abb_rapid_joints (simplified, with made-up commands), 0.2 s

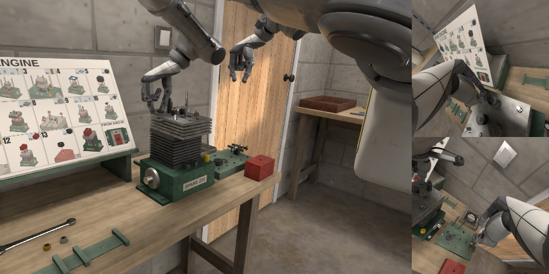R joints 97 82 -93 135 62 -65 84, 591 -247 352, 0 0 -100, 100 0 0, 12, tips 15 31 134, 17 70 135, 7 47 80, -11 43 71. L joints 102 27 -100 92 77 -90 135, 697 17 257, 0 0 -100, -66 -75 0, 2, tips 16 -37 135, 17 -64 136, 7 -47 80, -11 -43 71. Torso joints 691. Base. Camera 42 512 422, 64 -71 -29, -73 -68 6
T_ROB_R: MoveAbsJ [97.1,81.7,-92.6,134.7,61.9,-65.3,83.5], v10, fine, tool0;
T_ROB_R: g_MoveTo 12.0;
T_ROB_R: Set_thumb [15.3,30.7,134.2];
T_ROB_R: Set_index [16.6,70.4,135.5];
T_ROB_R: Set_middle [6.7,47.4,80.3];
T_ROB_R: Set_ring [-10.5,43.2,71.0];
T_ROB_L: MoveAbsJ [102.5,27.1,-99.9,92.3,77.0,-89.9,135.0], v10, fine, tool0;
T_ROB_L: g_MoveTo 2.3;
T_ROB_L: Set_thumb [16.2,-36.6,134.8];
T_ROB_L: Set_index [17.4,-63.8,136.0];
T_ROB_L: Set_middle [7.1,-46.6,80.1];
T_ROB_L: Set_ring [-11.2,-43.1,70.8];
Set_torso [690.8];
Set_base [0.0,0.0,0.0];

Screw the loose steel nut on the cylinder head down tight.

T_ROB_R: MoveAbsJ [97.1,81.7,-92.5,134.6,62.0,-65.3,83.5], v10, fine, tool0;
T_ROB_R: g_MoveTo 12.2;
T_ROB_R: Set_thumb [15.3,30.2,134.4];
T_ROB_R: Set_index [16.6,70.2,135.2];
T_ROB_R: Set_middle [6.6,47.5,80.4];
T_ROB_R: Set_ring [-10.6,43.4,70.8];
T_ROB_L: MoveAbsJ [102.7,28.1,-100.5,94.1,75.6,-88.2,133.2], v40, fine, tool0;
T_ROB_L: g_MoveTo 0.0;
T_ROB_L: Set_thumb [16.7,-43.6,132.3];
T_ROB_L: Set_index [17.8,-57.0,133.5];
T_ROB_L: Set_middle [7.1,-46.5,78.1];
T_ROB_L: Set_ring [-11.2,-43.6,69.4];
Set_base [0.0,0.1,0.0];
